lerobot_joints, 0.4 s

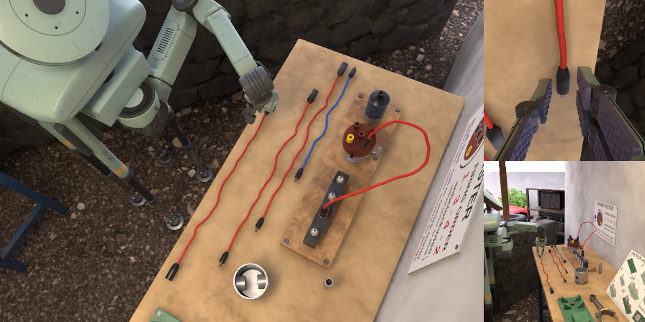R joints -97 107 74 130 77 103 57, 509 227 45, -8 26 -96, -100 0 8, 26. Torso joints 587. Camera 860 -307 1145, -28 28 -92, 87 48 -11
{"j1.pos": -97.4, "j2.pos": 107.3, "j3.pos": 73.8, "j4.pos": 129.9, "j5.pos": 76.5, "j6.pos": 103.4, "j7.pos": 56.9, "grip.pos": 21, "t1.pos": 587.0}

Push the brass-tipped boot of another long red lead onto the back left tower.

{"j1.pos": -97.5, "j2.pos": 105.7, "j3.pos": 76.5, "j4.pos": 130.9, "j5.pos": 78.8, "j6.pos": 101.9, "j7.pos": 56.6, "grip.pos": 21, "t1.pos": 587.0}
